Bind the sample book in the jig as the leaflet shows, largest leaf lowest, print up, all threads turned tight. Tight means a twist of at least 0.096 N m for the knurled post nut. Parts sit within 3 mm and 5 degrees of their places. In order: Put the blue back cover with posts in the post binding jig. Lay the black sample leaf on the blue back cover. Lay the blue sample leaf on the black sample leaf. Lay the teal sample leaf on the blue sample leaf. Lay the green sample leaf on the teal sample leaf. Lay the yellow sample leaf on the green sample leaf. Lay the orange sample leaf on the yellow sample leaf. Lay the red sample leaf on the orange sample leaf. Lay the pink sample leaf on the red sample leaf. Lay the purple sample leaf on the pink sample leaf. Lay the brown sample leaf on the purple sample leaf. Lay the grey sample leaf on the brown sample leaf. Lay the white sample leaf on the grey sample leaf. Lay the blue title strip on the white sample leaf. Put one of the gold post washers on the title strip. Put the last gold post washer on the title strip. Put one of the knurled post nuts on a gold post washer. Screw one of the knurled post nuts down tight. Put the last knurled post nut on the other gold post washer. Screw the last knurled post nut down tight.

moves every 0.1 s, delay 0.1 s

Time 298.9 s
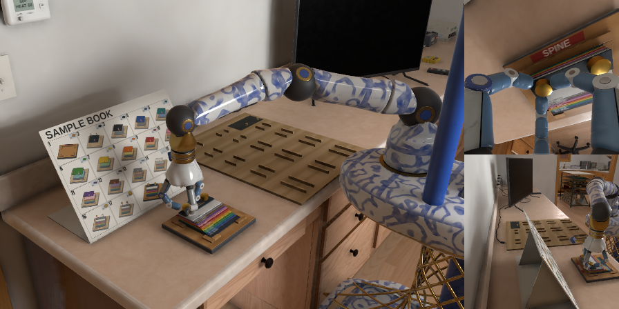C527 R468673508500600500599500490025t500480632i518510632m482510632e541598542

R500500499500512500500t500504500i496498500m504498500
R500501499500520500500t500503500i500501500m504498500
R500501499500529500500t500501500m499500500
R500500500500541500500t500501498i494497496m504497497e500500500
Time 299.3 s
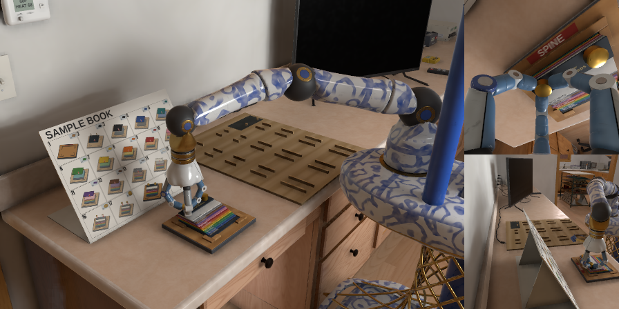C527 R468673508500600500594500465019t500484633i517509633m486509633e541598541

R500500500500550500500t500505496i489494493m508495494
R500500500500555500500t500507494i485492490m512493491
R500500499500556501500t500507496i487494492
R499499499500555501500m511494493
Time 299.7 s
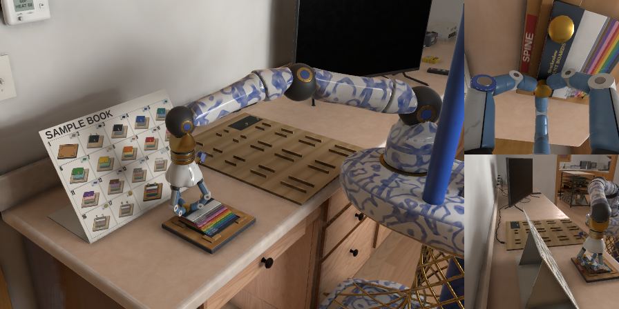C527 R468673508500600500535500406016t500485631i516506632m487507631e541596540

R499499499500555500500i487496492
R499499499500555500500
R499499500500554500500m510495493
R499500500500555500500
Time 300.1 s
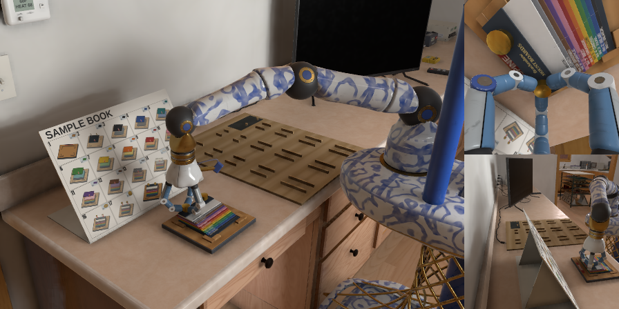C527 R468673508500600500465500406015t500485631i516506632m487507631e542596538

R499500500500555501500
R499500500500555501500i486497493
R499500500500555500500e501501498
R499499500500555500500
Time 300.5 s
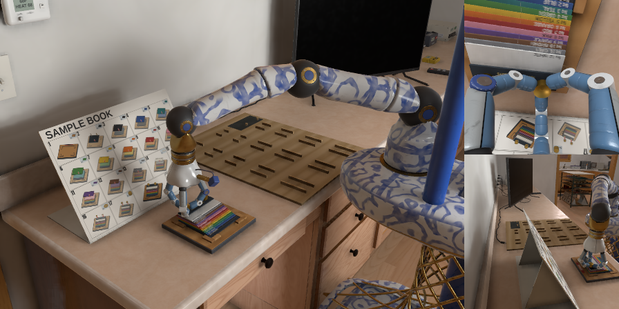C527 R468673508500600500407500463015t500485631i516506632m487507631e542594536

R499500501500554500500
R499500501500555501500
R499500501500555501500
R499499501500555500500
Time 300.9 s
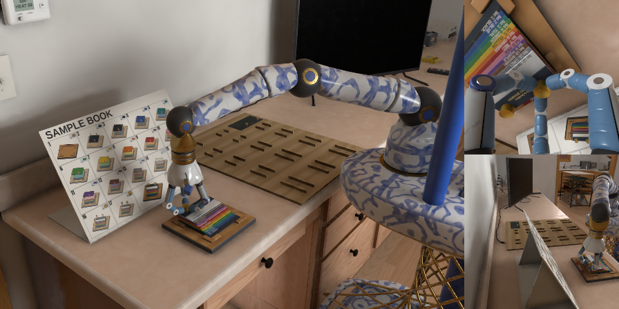C527 R468673508500600500415500552015t500485631i515507632m486507631e543592534

R499499501500555500500
R499499502501554501500
R500499502501555501500
R500500501500556500500
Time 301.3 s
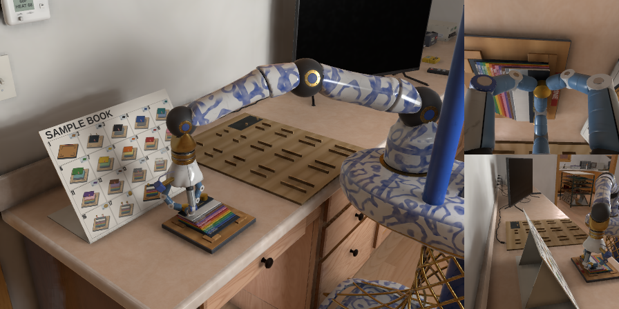C527 R468673508500600500471500596015t500485631i515507632m486507631e544592532

R500499501500556500500
R500499501500555500500
R500499501501555501500
R500499501501555501500e500499496
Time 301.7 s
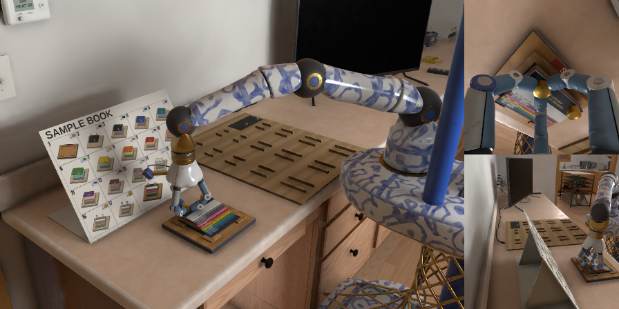C527 R468673508500600500552500586015t500485631i514507632m486507631e544591529

R500499500500551500500
R500499500500531500500
R500499500500511500500
Rt500505497i490498494m510496494
